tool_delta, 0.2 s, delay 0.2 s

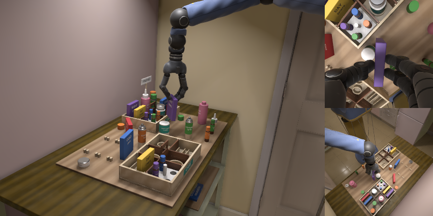R 69 362 1194, -1 100 0, 96 1 26, 16, tips 0 -18 177, 15 20 179, -15 20 178. Base. Camera 568, 2 34 94, 100 -5 0

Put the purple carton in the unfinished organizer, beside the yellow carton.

R421441487499500520485t500504499i500496499m500497499 B500500500
